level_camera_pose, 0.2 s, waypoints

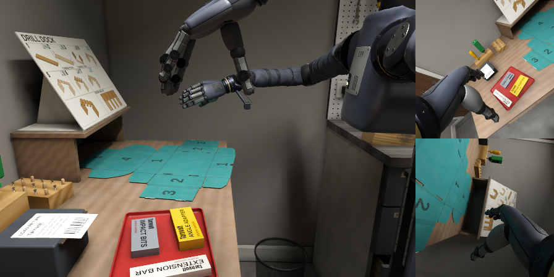R -57 189 1162, -77 51 39, -52 -14 -84, 96, tips 15 -12 123, 21 106 124, 4 106 125, -13 107 122, -28 104 102. L 2 47 465, 0 100 0, 98 0 -20, 96, tips 15 12 123, 21 -106 124, 4 -106 125, -13 -107 122, -28 -104 102. Base. Camera 339, 0 27 96, 100 0 0
R486547540423551539448486416096t500500500i500500500m500500500r500500500l500500500 L501512366500600500598500480096t500500500i500500500m500500500r500500500l500500500 B500500500

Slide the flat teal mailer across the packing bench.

R491556542443575533432479430096 L500512366
